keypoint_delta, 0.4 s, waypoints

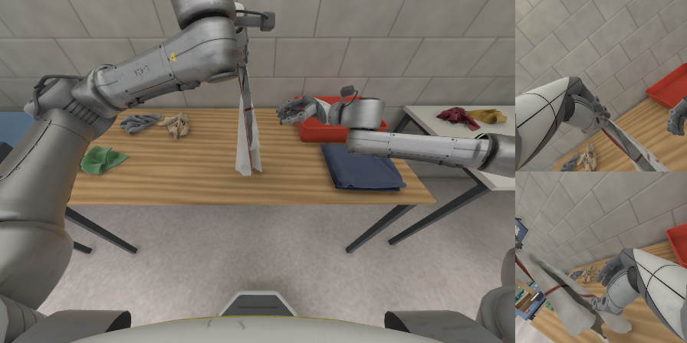R 82 305 505, -93 37 -7, -8 0 100, 32, tips 15 27 134, 25 75 136, 6 75 136, -11 75 131. L -41 139 501, 4 89 46, -7 47 -88, 0, tips 17 -43 135, 25 -53 135, 9 -52 136, -12 -52 131. Base. Head 0 49. Camera 621, 0 75 66, 100 0 0

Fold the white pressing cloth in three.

R501506477493500535507500526t501501500i500499499m500497499r500498500 L501499505490502498483498505t505462481i494520491m497511494r500500500 B500500500
